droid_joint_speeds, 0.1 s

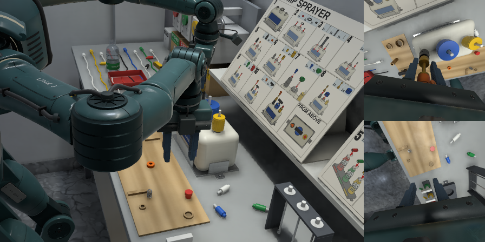R joints 97 65 -99 118 -88 87 151, 395 -274 188, 0 -1 -100, 99 -14 0, 44. L joints 95 7 -99 55 98 -87 -164, 578 43 200, 0 1 -100, -52 -85 -1, 32. Torso joints 409. Base. Camera 119 -933 689, 33 80 -50, 94 -35 7

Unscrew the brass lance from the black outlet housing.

[0.00, 0.00, 0.00, 0.00, 0.00, 0.00, 0.00, 0.60, 0.00, 0.00, 0.00, 0.00, 0.00, 0.00, 0.00, 0.86, 0.000, 0.000, 0.000, 0.00]
